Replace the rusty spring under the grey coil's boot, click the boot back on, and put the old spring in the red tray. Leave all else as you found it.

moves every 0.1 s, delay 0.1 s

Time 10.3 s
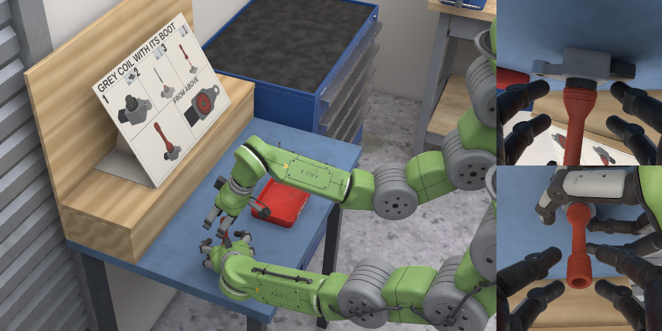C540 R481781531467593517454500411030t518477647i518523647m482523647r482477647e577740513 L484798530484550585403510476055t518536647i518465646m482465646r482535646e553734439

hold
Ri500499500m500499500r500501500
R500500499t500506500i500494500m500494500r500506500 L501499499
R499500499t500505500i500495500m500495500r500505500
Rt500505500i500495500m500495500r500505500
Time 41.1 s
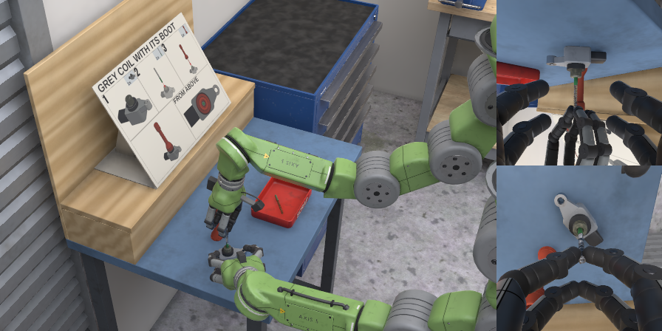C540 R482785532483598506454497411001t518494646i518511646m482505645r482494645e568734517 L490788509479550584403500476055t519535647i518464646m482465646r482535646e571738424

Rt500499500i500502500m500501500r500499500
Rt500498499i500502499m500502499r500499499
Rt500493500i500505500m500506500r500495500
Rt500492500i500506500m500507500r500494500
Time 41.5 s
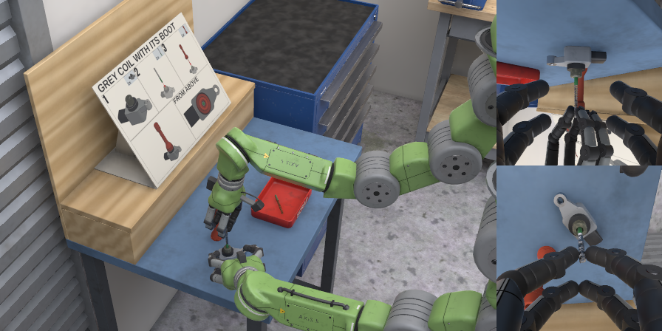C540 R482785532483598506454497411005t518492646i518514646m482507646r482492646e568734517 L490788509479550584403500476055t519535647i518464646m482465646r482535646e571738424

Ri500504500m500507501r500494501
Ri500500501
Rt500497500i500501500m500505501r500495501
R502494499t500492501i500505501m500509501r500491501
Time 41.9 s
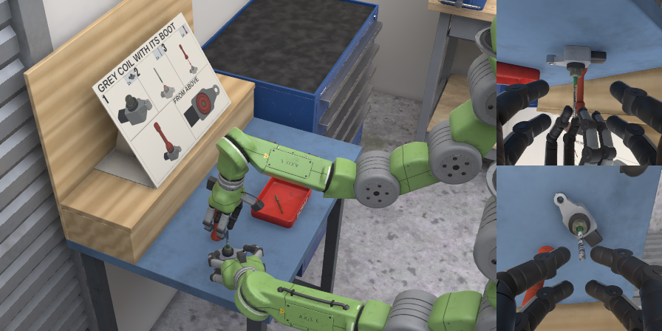C540 R482785532483598506454497411017t518485646i518518647m482514646r482486646e568734517 L490788509479550584403500476055t519535647i518464646m482465646r482535646e571738424

R503488500i500505500
R504484506502500503500t500495500
R505485515504500505500
R505490523506500508500
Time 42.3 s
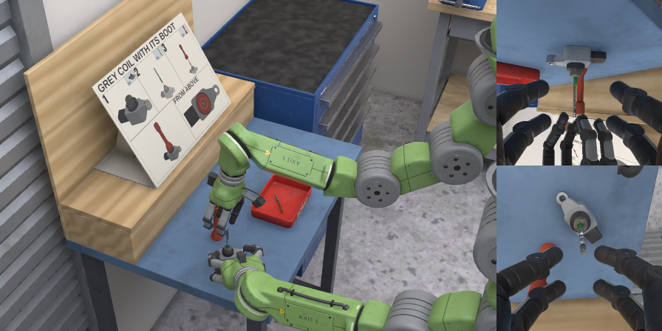C540 R483780534480598507455498411029t518477647i518522647m482522647r482478647e570735517 L490788509479550584403500476055t519535647i518464646m482465646r482535646e571738424

R504495529507500511500
R503499525506501510500
R502500517505501506500
R501500508503500503500
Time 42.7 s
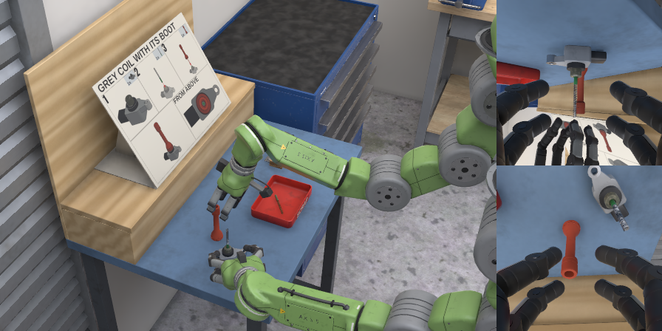C540 R484778544469594515454499411029t518477646i518523647m482523647r482477647e576739518 L490788509479550584403500476055t519535647i518464646m482465646r482535646e571738424

hold
R501500499
hold
hold
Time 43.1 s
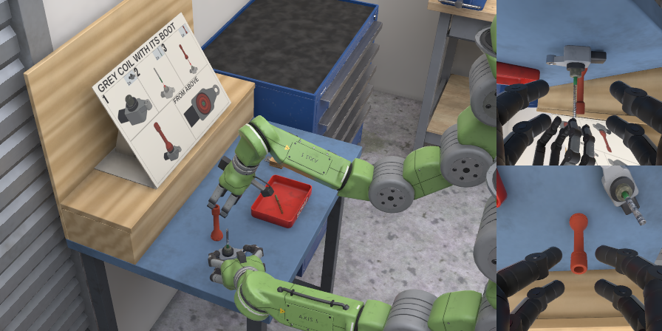C540 R483778546467593517454500411029t518477646i518523647m482523647r482477647e577740518 L490788509479550584403500476055t519535647i518464646m482465646r482535646e571738424

hold
R497502501
R493505504
R489510506
R486513507
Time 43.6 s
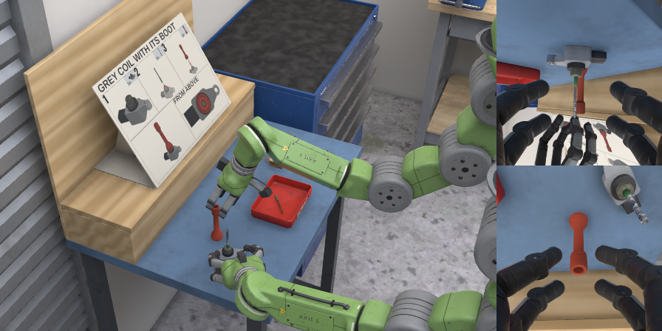C540 R482780547467593517454500411029t518477646i518523647m482523647r482477647e576739519 L490788509479550584403500476055t519535647i518464646m482465646r482535646e571738424

R487515507
R490515505
R494513503
R497510502
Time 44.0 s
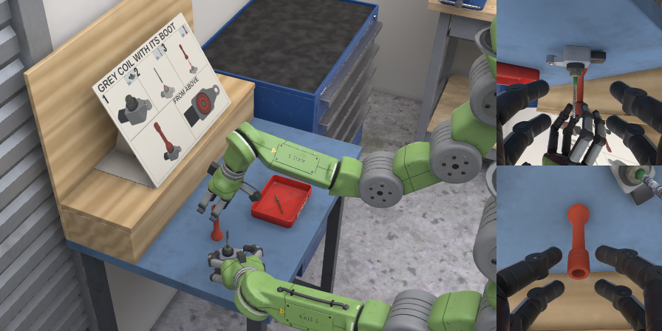C540 R476786550467593517454501411029t518477646i518523647m482523647r482477647e571738520 L489788509479550584403500476055t519535647i518464646m482465646r482535646e571738424

R499505501
R501502500
hold
hold
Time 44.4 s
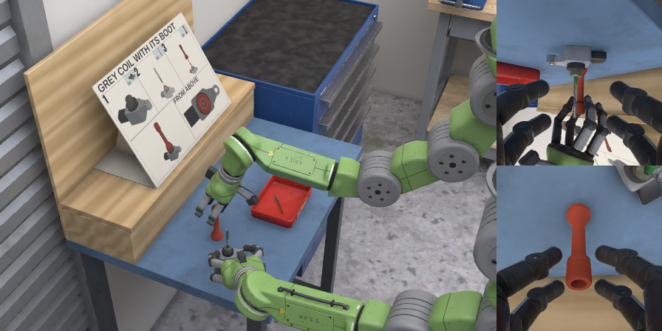C540 R475789551467593517454500411029t518477646i518523647m482523647r482477647e571738521 L490788509479550584403500476055t519535647i518464646m482465646r482535646e571738424

hold
R500500500t500505500i500494500m500494500r500506500
R499501500i500495500
Ri500495500r500506500
Rt500505500i500494500m500494500r500506500
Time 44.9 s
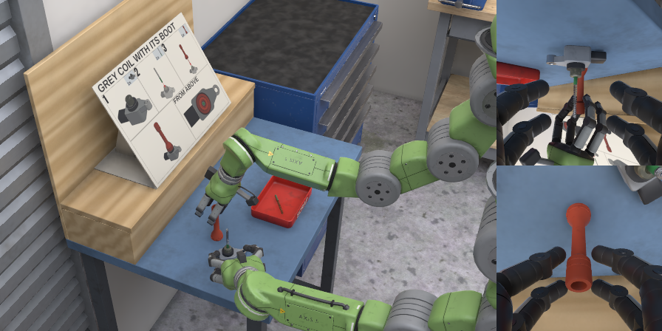C540 R475790551467593517454500411020t518482646i518518647m482518647r482482647e570737521 L490788509479550584403500476055t519535647i518464646m482465646r482535646e571738424

Rt500505500i500495500m500494500r500506500
Ri500495500m500494500r500506500
Rt500505500i500494500m500494500r500506500
Rt500502500i500494500m500494500r500506500
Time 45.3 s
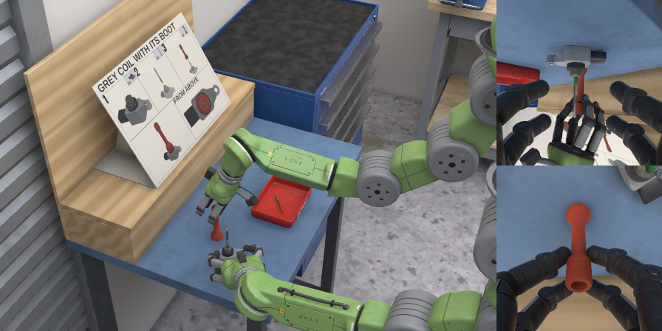C540 R475790551467593517454500411012t518486647i518514647m482512647r482488647e570737521 L490788509479550584403500476055t519535647i518464646m482465646r482535646e571738424

Rt500499500i500499500m500494500r500506500
Rt500502499i500496498m500498499r500502499
Rt500514494i500481491m500484491r500516491
Rt500525488i500467481m500471481r500529481
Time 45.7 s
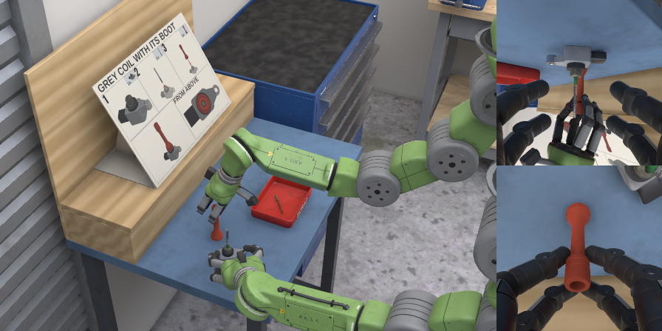C540 R475790551467593517454500411010t518486647i518512647m482507647r482493647e570737521 L490788509479550584403500476055t519535647i518464646m482465646r482535646e571738424

Rt500531482i500459472m500463472r500537472
hold
Rt500528483
Ri500460472
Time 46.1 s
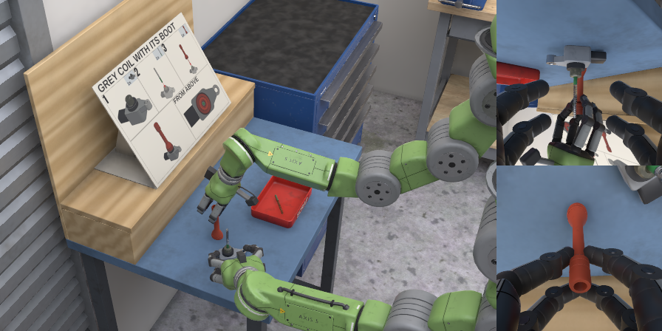C540 R475790551467593517454500411004t518490645i518510646m482505645r482495645e570737521 L490788509479550584403500476055t519535647i518464646m482465646r482535646e571738424

Rt500526484m500465474
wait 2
R501495499
R502489499
R503479496
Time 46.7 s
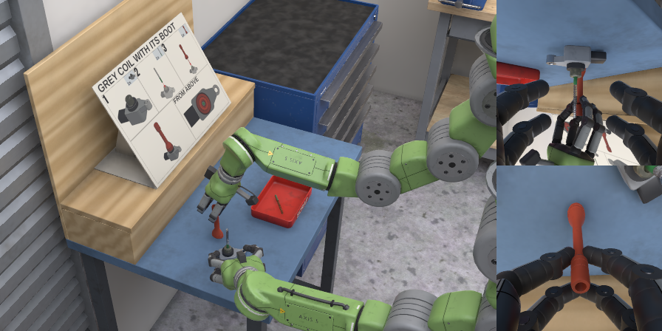C540 R475788551467593517454500411002t518491645i518509646m482505645r482495645e570737521 L490788509479550584403500476055t519535647i518464646m482465646r482535646e571738424

R504469493
R504460490
R505454488
R506454485
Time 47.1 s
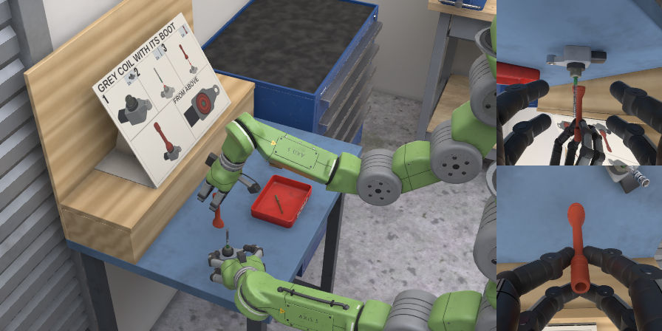C540 R476773547466592517454500411002t518491645i518509646m482505645r482495645e570735519 L490788509479550584403500476055t519535647i518464646m482465646r482535646e571738424

R507457482
R509467477
R510479473
R510490473
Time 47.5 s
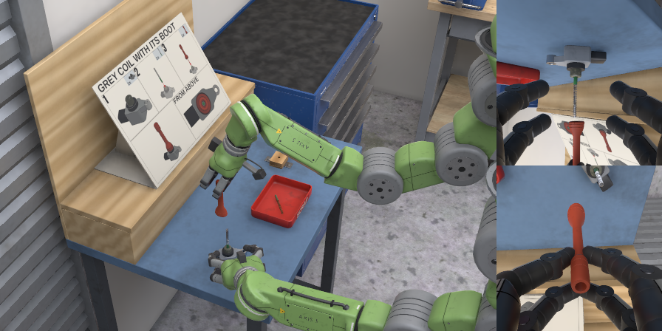C540 R479759538466592518454500411002t518491645i518509646m482505645r482495645e570733516 L490788509479550584403500476055t519535647i518464646m482465646r482535646e571738424

R509498476
R507500484
R504500492
hold
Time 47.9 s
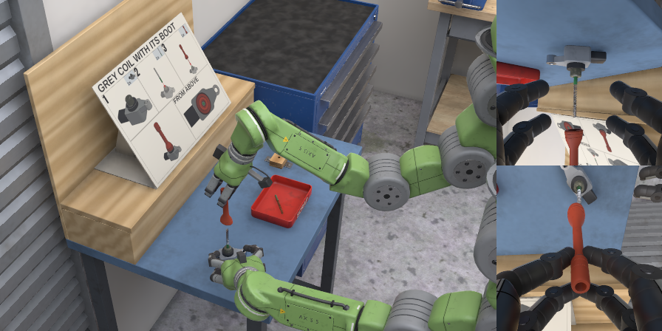C540 R482758531467593518454500411002t518491645i518509646m482505645r482495645e572734513 L490788509479550584403500476055t519535647i518464646m482465646r482535646e571738424

hold
R501500500
hold
hold
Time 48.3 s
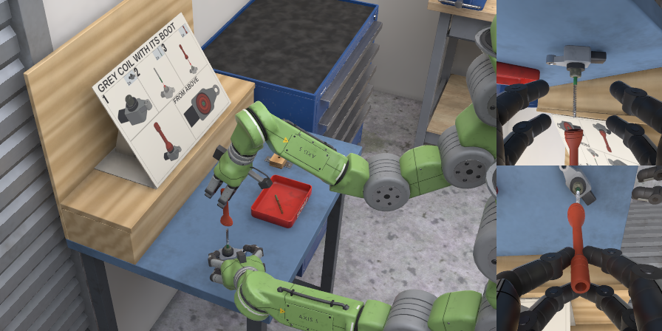C540 R482759531467593517454500411002t518491645i518509646m482505645r482495645e572734513 L490788509479550584403500476055t519535647i518464646m482465646r482535646e571738424

hold
R502500499499499501500
R503503499
R503507500499500501500
R502513499
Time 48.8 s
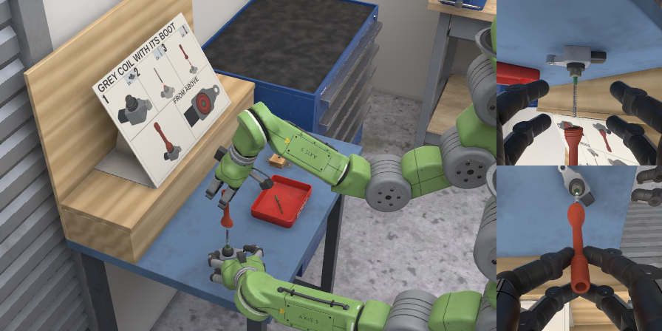C540 R482760531466593516455499411002t518491645i518509646m482505645r482495645e573734513 L490788509479550584403500476055t519535647i518464646m482465646r482535646e571738424

R502519499
R502524499
R501526500
R501526500
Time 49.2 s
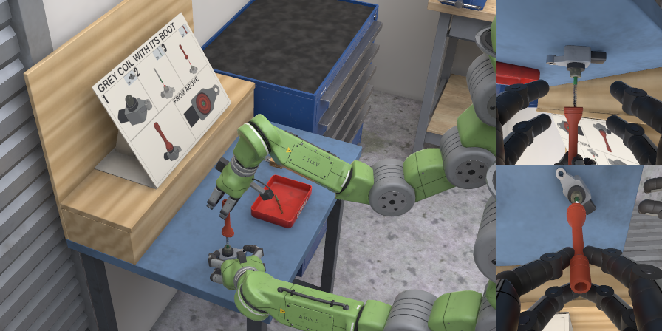C540 R482770531466593516455499411003t518490645i518510646m482505645r482495645e576738513 L490788509479550584403500476055t519535647i518464646m482465646r482535646e571738424

R501525499
R502521499
R502517499
R501514500
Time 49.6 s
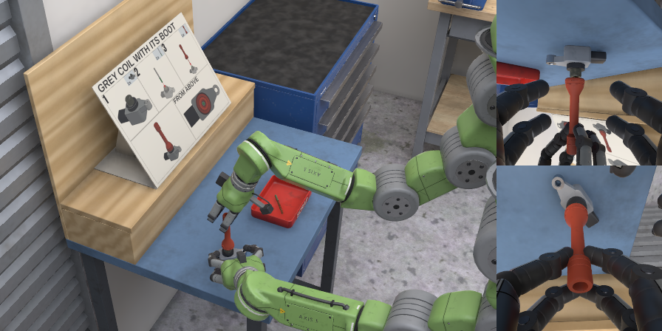C540 R482779531466593516455499411005t518489646i518510646m482505645r482495645e578741513 L490788509479550584403500476055t519535647i518464646m482465646r482535646e571738424

R501512500
R501510500
R502512499
R502513499
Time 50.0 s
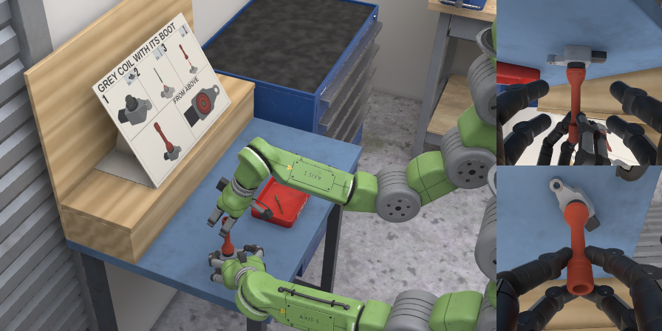C540 R482782531465592516455498411006t518489646i518511646m482505645r482495645e579742513 L490788509479550584403500476055t519535647i518464646m482465646r482535646e571738424

R502513500
R502513500
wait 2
R502509500
R502505500
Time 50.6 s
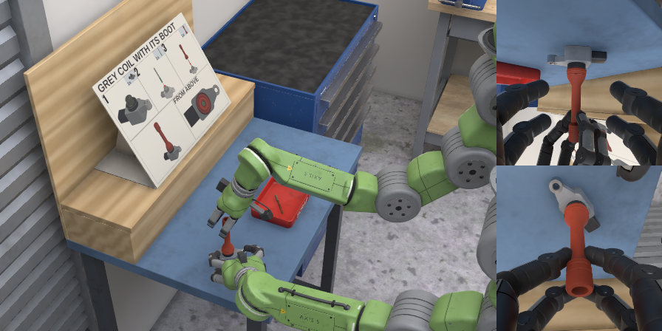C540 R482782531465592516455498411006t518489646i518511646m482505645r482495645e578742513 L490788509479550584403500476055t519535647i518464646m482465646r482535646e570738424

R502500500
R502496499
R502495499
R502495499500500501500
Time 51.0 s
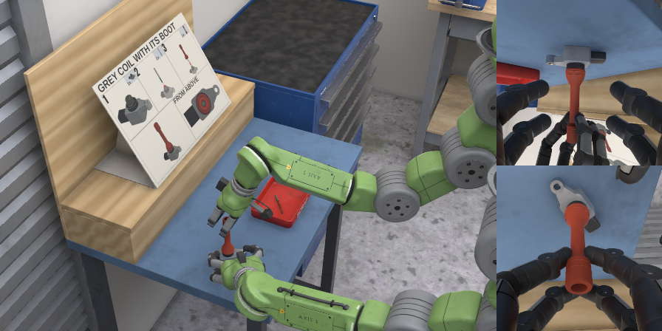C540 R482782531466593516455498411006t518488646i518511646m482505645r482495645e578742513 L489788509479550584403500476055t519535647i518464646m482465646r482535646e571738424

hold
hold
hold
hold
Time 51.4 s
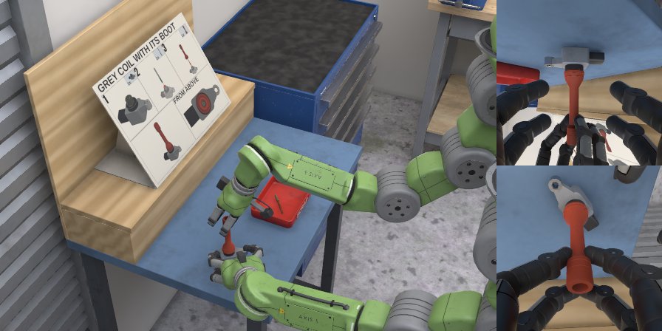C540 R482781531465592516455498411006t518488646i518511646m482505645r482495645e579742513 L490788509479550584403500476055t519535647i518464646m482465646r482535646e571738424

hold
hold
R501499500
hold
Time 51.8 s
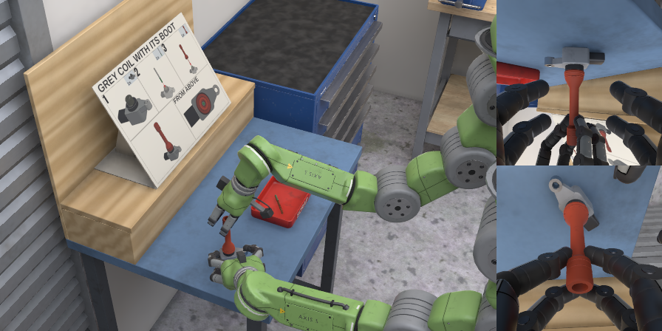C540 R482781531465592516455498411006t518488646i518511646m482505645r482495645e579742513 L489788509479550584403500476055t519535647i518464646m482465646r482535646e571738424

hold
hold
hold
hold
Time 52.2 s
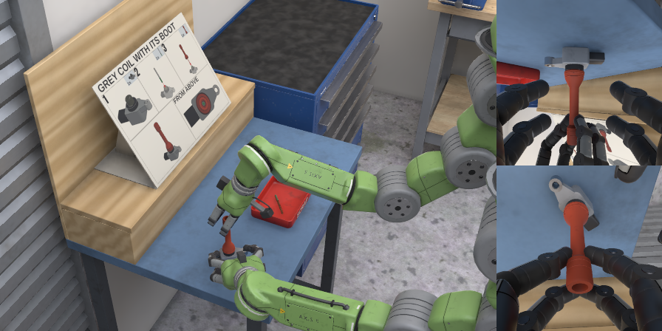C540 R482781531465592516455498411006t518488646i518511646m482505645r482495645e579742513 L490788509479550584403500476055t519535647i518464646m482465646r482535646e571738424

hold
hold
hold
R501500499
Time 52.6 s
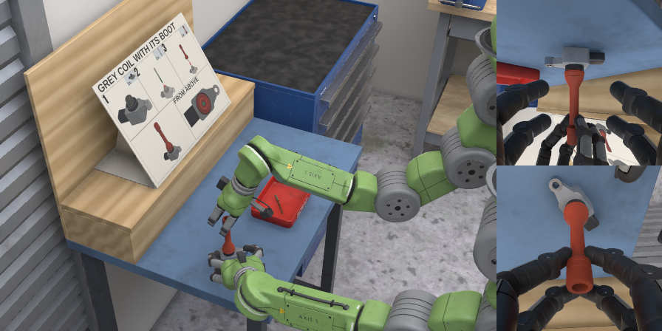C540 R482781531465592516455498411006t518488646i518511646m482505645r482495645e579742513 L490788509479550584403500476055t519535647i518464646m482465646r482535646e571738424

R501501499
Rt500522489i501467481m500472482r500528482
R501500500t500508497i500488495m500490495r500510495
Rt500499500i500501500m500501500r500499500
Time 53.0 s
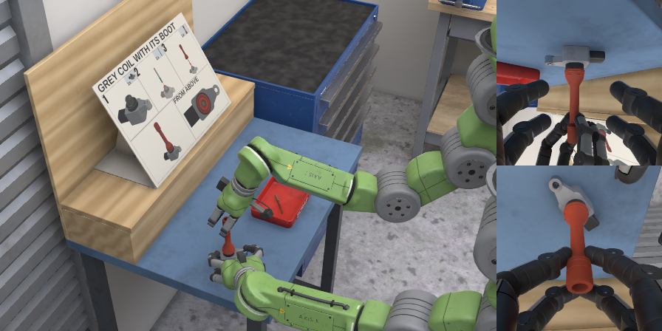C540 R482781531465592516455498411006t518488646i518511647m482505645r482495645e579742513 L490788509479550584403500476055t519535647i518464646m482465646r482535646e571738424

Rt500499500
Rt500498500i500501500m500501500r500499500
Rt500498500i500501500m500501500r500499500
Rt500495500i500506500m500507500r500493500
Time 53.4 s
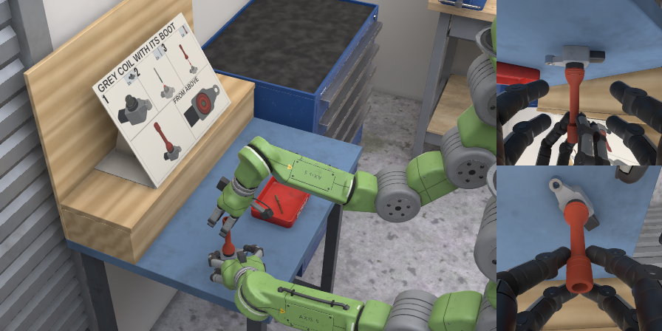C540 R482781531465592516455498411012t518485646i518513647m482507645r482493645e579742513 L490788509479550584403500476055t519535647i518464646m482465646r482535646e571738424

Rt500491499i500508499m500511500r500489500
Rt500492500m500511501r500489501
Rt500497500i500503500m500508501r500492501
R502498499t500499500i500503500m500507501r500493501 Lt500503500i500497500m500497500r500503500
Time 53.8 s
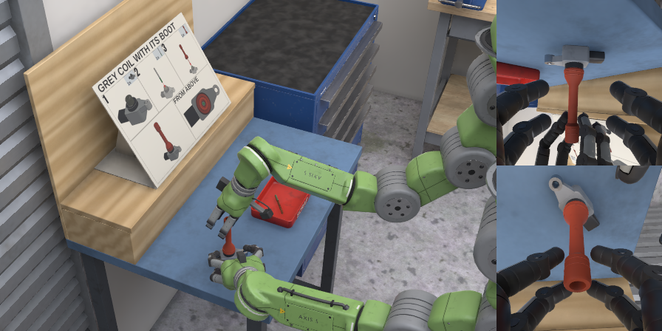C540 R482782531465592516455498411027t518477646i518520646m482517646r482483646e579742513 L490788509479550584403500476055t519535647i518464646m482465646r482535646e571738424

R503494499t500495500i500508500m500510500r500490500 L502497496t500508500i500493500m500492500r500508500
R506488498t500488500i500513500m500515500r500486500 L503494492
R510481496t500486500i500516500m500516500r500484500 L505491486
R514474493 L506489483m500498500
